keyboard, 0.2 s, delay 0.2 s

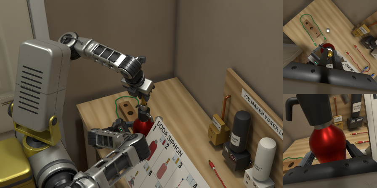R 2 1323 1358, 89 24 39, 40 0 -92, 92. L 1 1140 1357, 22 91 34, 84 0 -54, 17. Base. Camera 1450, 0 64 77, 100 1 0

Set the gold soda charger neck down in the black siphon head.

R> x10 L> f2 x5
